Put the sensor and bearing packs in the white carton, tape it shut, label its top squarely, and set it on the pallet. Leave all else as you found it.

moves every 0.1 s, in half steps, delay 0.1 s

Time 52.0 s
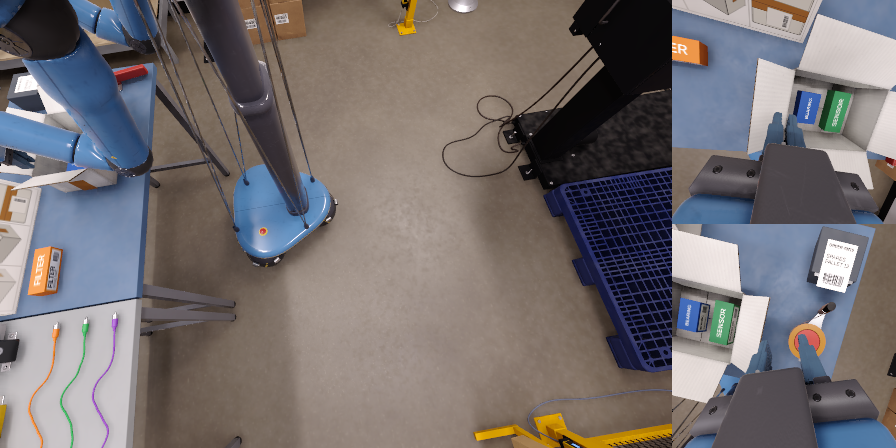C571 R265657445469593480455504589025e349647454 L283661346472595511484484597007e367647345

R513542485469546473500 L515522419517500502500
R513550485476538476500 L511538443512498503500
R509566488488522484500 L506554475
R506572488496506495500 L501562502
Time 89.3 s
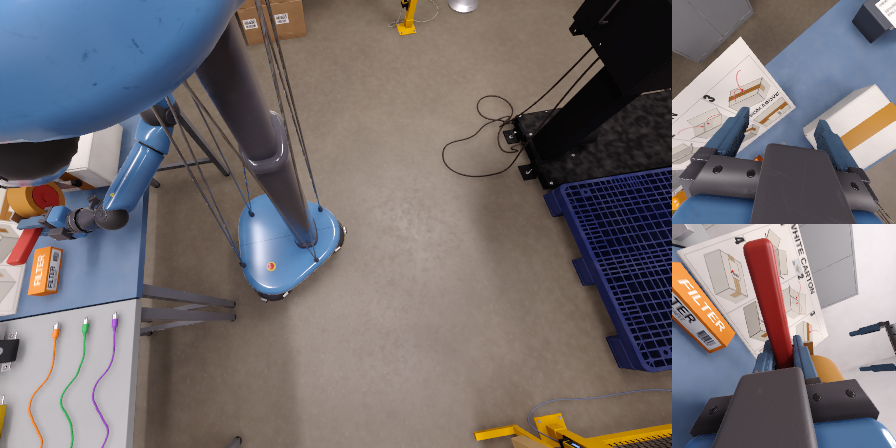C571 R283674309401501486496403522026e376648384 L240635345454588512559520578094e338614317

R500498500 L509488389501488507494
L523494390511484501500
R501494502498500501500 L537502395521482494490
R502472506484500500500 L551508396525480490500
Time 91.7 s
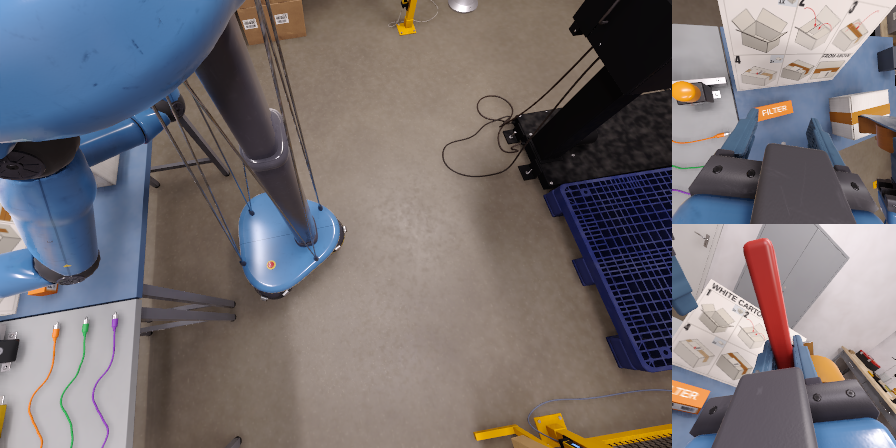C571 R281625323401501487490429569026e378650397 L274641276457584534518471594070e360634285

B495454493
B495449492
L501496504 B495447492
B495447493
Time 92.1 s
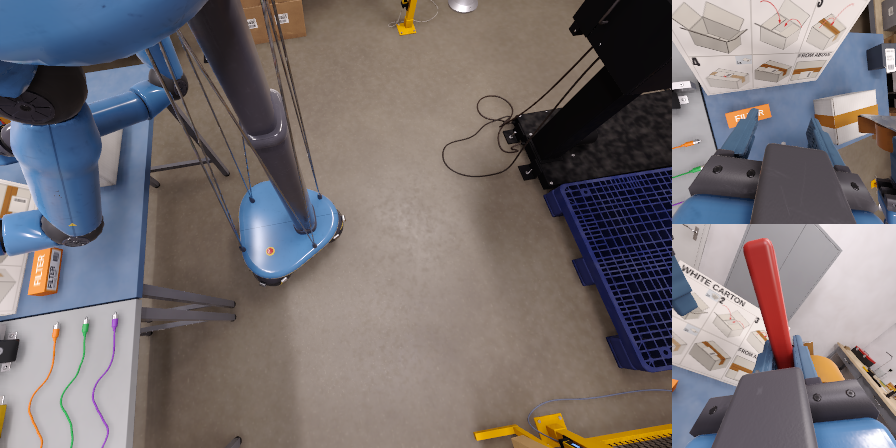C571 R277625350401501489491429570026e376650420 L269640304458584534520472594070e356634309

B495450493
B495455493
B496463494
B497472496
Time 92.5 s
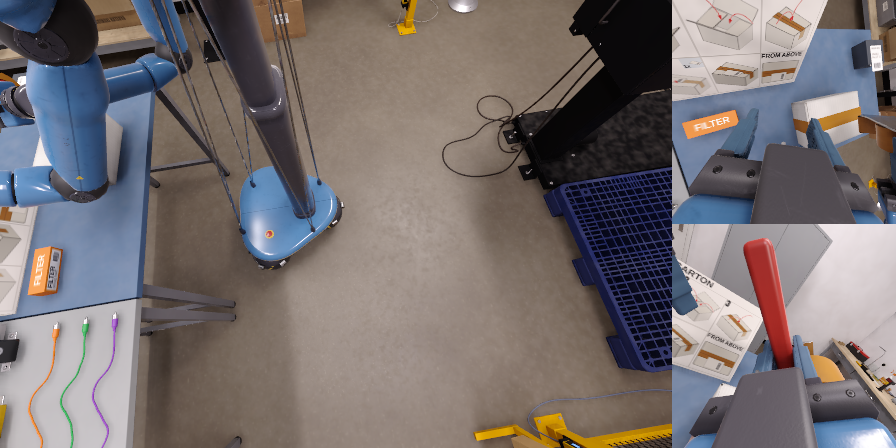C571 R275625374400501491493429570026e375650441 L266640327459584535522472593070e353634330

B498482498
hold
hold
hold
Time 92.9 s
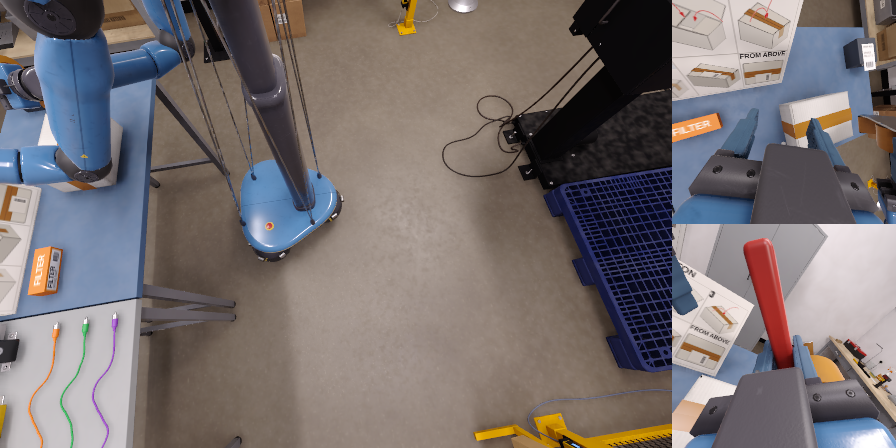C571 R275625379400501491493429570026e375650446 L265640333459584535522472593070e352634335

hold
R501498504500500500500
hold
hold
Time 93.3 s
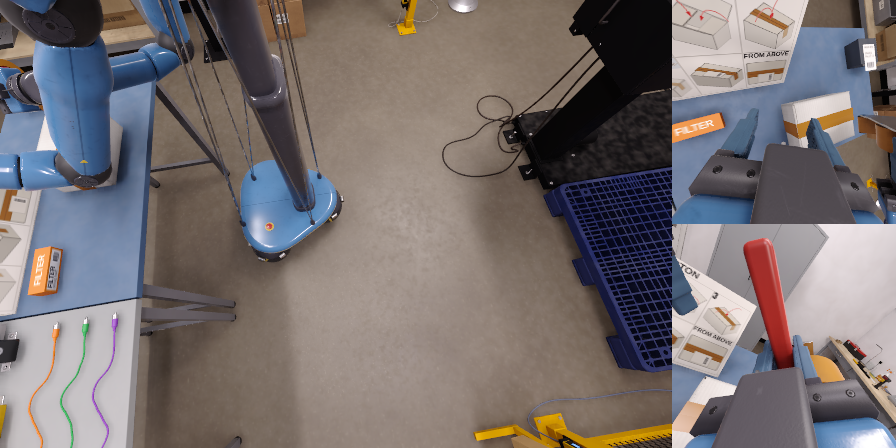C571 R275625378400502491493429571026e375650446 L265640331459584535522472593070e352634335

hold
hold
R501496502499502498500
R501488540479512489500
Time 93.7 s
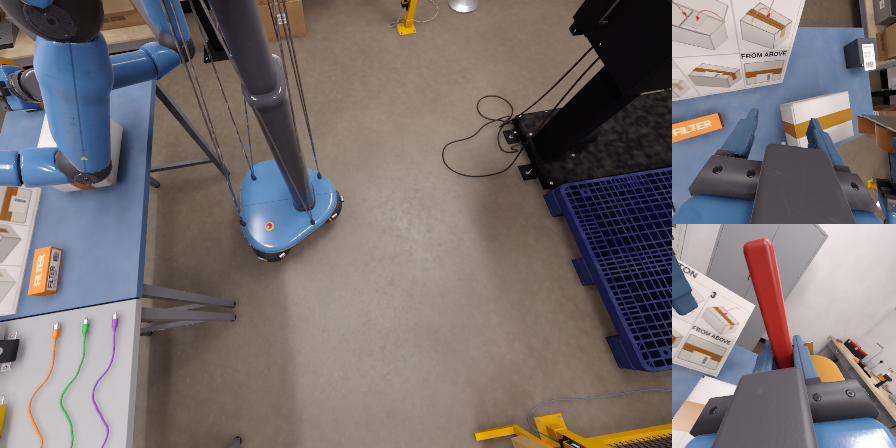C571 R275625378400502492493430571026e375650446 L265641331459584535522472593070e352634335

R500480581457524478500
R500482597449528474500
R500488597446532476500
R501498596448534480500
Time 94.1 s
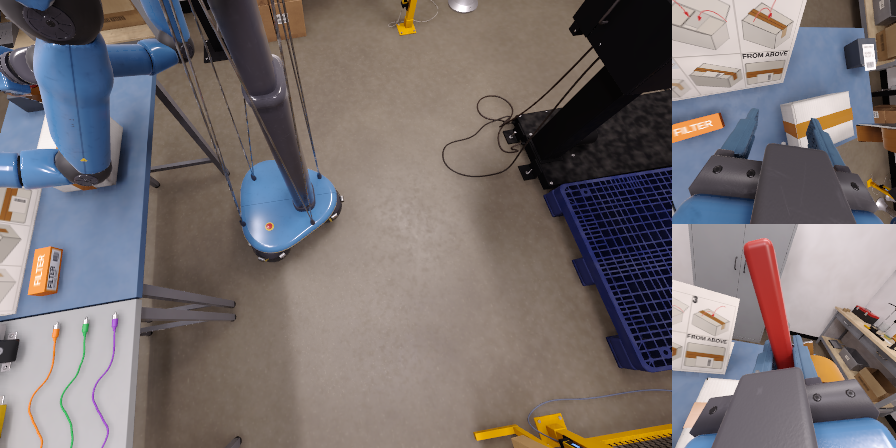C571 R275622395402519506497458591026e374650447 L265640331459584535522472593070e352634335

R500508591448536480500
R502520590450538481500
R504528589451540483500
R505536588450542485500
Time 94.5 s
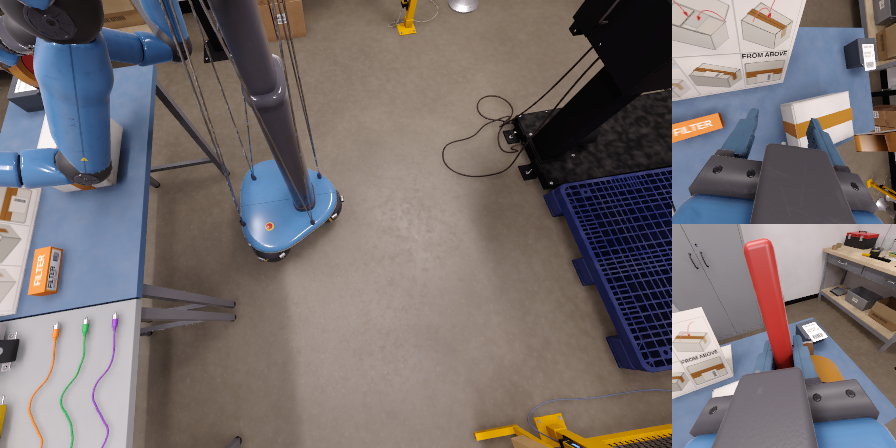C571 R274626418412542522525500597026e373650449 L265641331459584535522472593070e352634335

R504540586452544487500
R503542582453546486500
R505544578455548487500
R505548575456548489500
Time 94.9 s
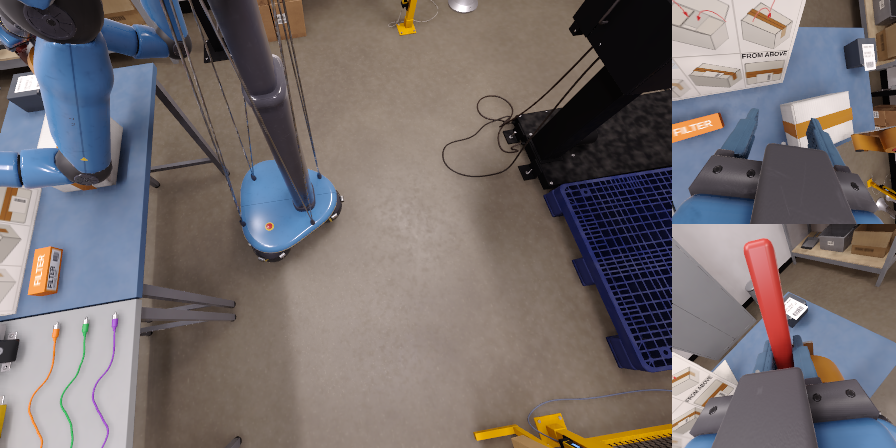C571 R275635434425558531554527580026e371650451 L265640331459584535522472593070e352634335

R507548573456548489500
R507548573457550491500
R507550571460552491500
R508554568460554491500
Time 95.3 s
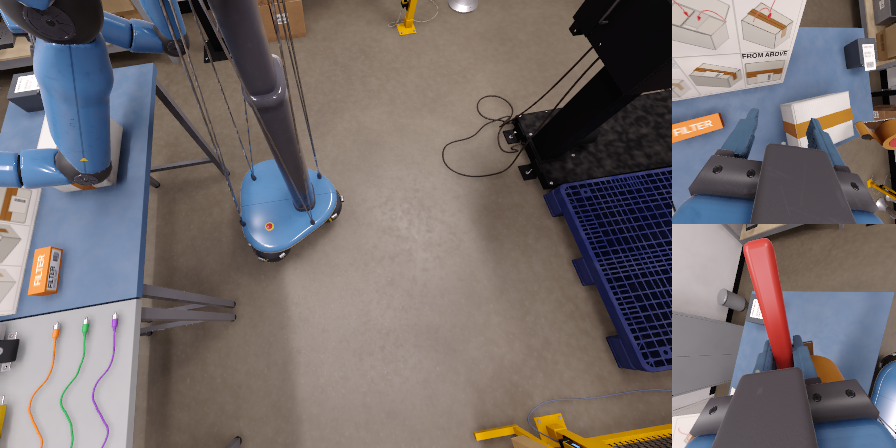C571 R275647451443574534580543541026e369650455 L265640331459584535522472593070e352634335

R506554566461556492500
R507556561464556493500
R506560556464556493500
R507564551465556492500
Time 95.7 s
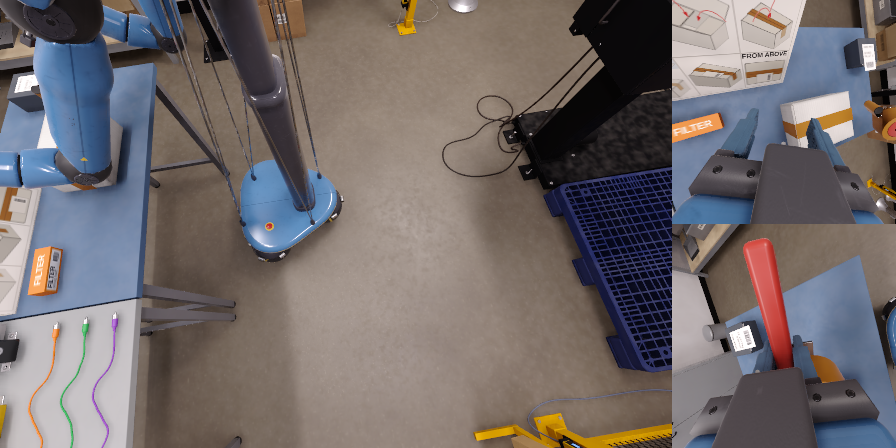C571 R276660465462587531590543490026e366649458 L265640331459584535522472593070e352634335

R506566543465556492500
R506570533468558492500
R507576522468558492500
R506578511470558491500
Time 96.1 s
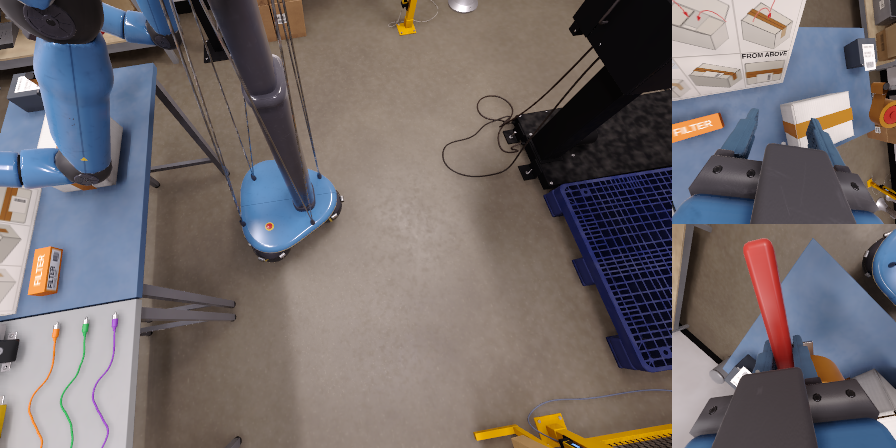C571 R277677474481596521577528442026e363649461 L265640331459584535522472593070e352634335

R505580503471560489500
R506582498471560489500
R505578496473554491500
R502558496483534495500
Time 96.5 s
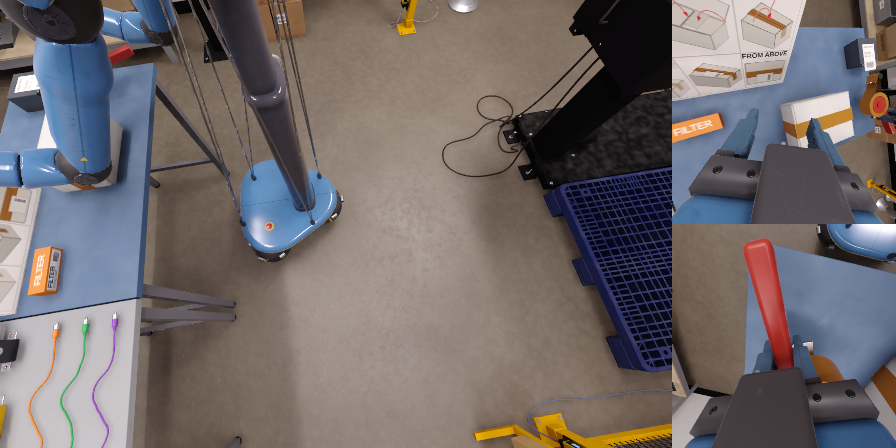C571 R278696475497600506543506410026e359647464 L265640331459584535522472593070e352634335

R500538497
R502528499
R502528499497498502524
R500518500
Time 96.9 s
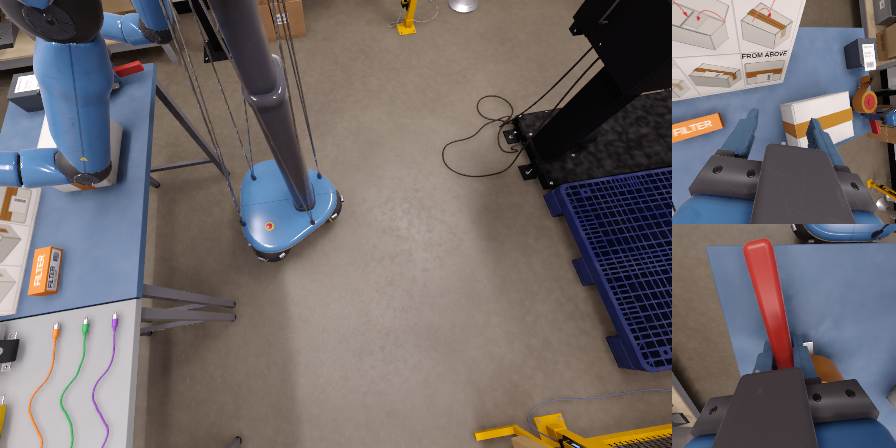C571 R279706475500600501534501406026e358647464 L265640331459584535522472593070e352634335

R500504500
hold
hold
hold
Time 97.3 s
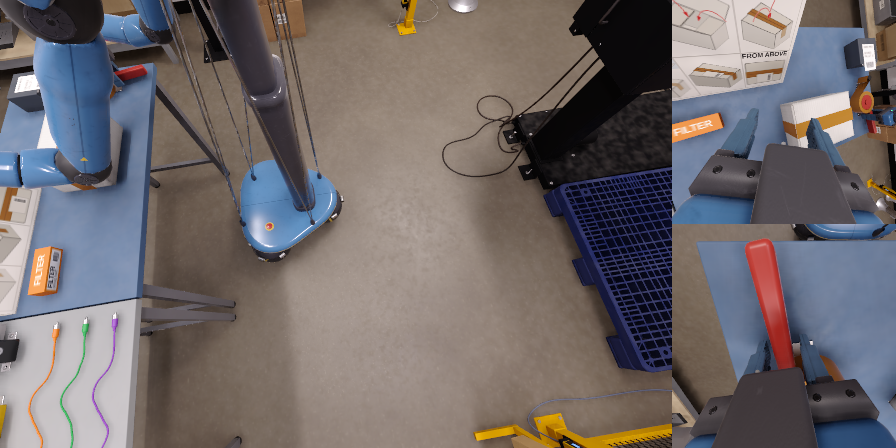C571 R279707475499600500534501406050e359647464 L265640331459584535522472593070e352634335

hold
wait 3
R503498500
R504496499
hold
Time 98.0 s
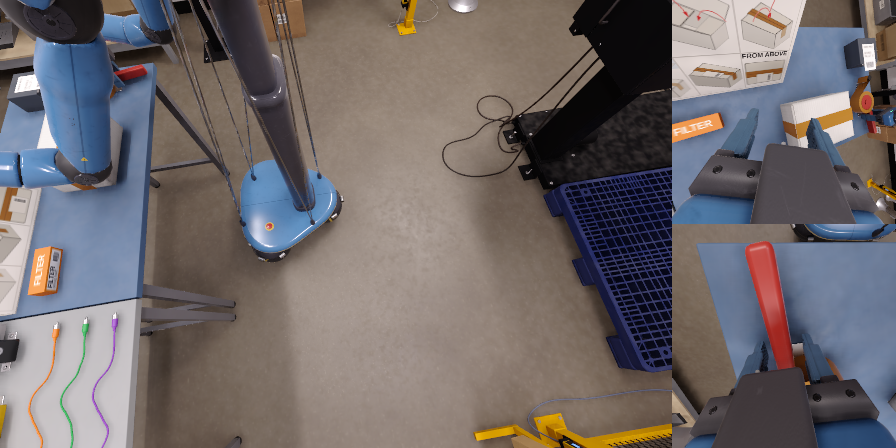C571 R279707475499600500534500406050e359647464 L265640331459584535522472593070e352634335

hold
R501462502
R500424500500498503500
R497418500499482511500
